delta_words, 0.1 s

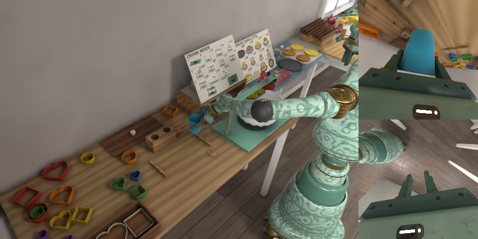R 997 825 1507, -1 100 -2, 5 2 100, 31. L 79 974 1121, -70 71 9, -13 -1 -99, 73. Base. Camera 1943, 0 65 76, 100 0 0

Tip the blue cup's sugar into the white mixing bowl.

R left 1 tipaway 0 L left 1 close 6 B499492500
